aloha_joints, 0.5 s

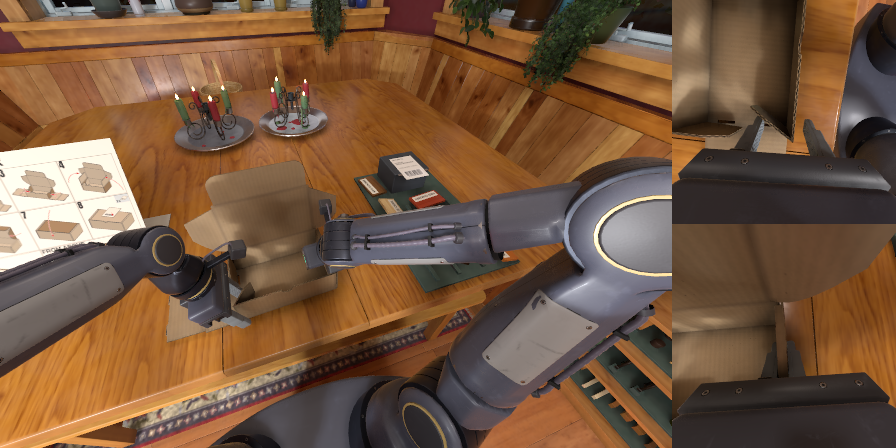R joints -14 10 17 127 -62 37 70, 417 -104 796, 55 4 -83, 7 -100 0, 9. L joints -46 4 -26 120 -1 57 -65, 325 92 815, 2 -31 -95, -100 -7 0, 56. Torso joints 284. Base. Head -17 46. Camera 47 -23 1299, 66 -20 -72, -29 -96 0
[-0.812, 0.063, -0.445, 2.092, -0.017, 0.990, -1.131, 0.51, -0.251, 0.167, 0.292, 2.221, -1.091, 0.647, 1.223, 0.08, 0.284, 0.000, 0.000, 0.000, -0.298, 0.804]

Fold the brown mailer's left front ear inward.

[-0.827, 0.058, -0.430, 2.102, -0.022, 0.987, -1.103, 0.15, -0.255, 0.171, 0.275, 2.247, -1.174, 0.618, 1.291, 0.04, 0.283, 0.000, 0.000, 0.000, -0.295, 0.804]
